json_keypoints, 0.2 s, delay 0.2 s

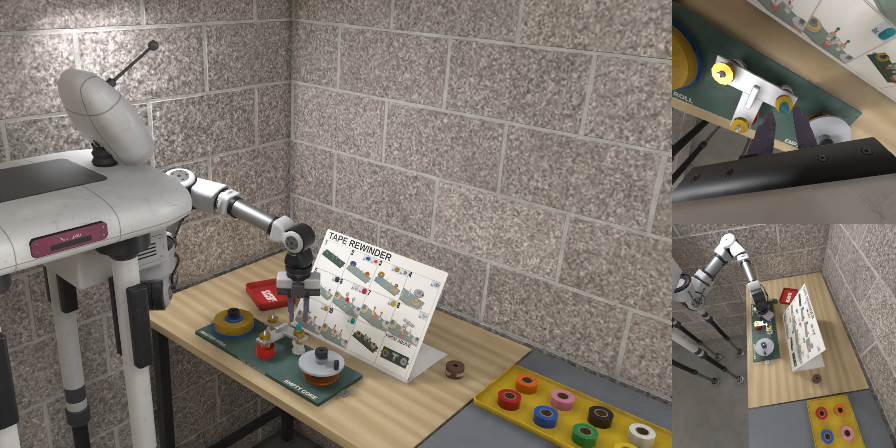R 617 -105 124, 1 -1 -100, 68 -73 1, 26. Base. Camera -472 -1221 996, 69 63 -36, 68 -73 3
{"arm": {"points": [616.2, -104.7, 244.4, 601.6, -88.8, 124.1, 632.8, -122.0, 124.6]}, "base": [0.0, 0.0, 0.000]}

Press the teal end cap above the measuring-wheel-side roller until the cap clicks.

{"arm": {"points": [617.3, -104.6, 239.1, 602.8, -88.8, 118.8, 634.0, -122.0, 119.3]}}
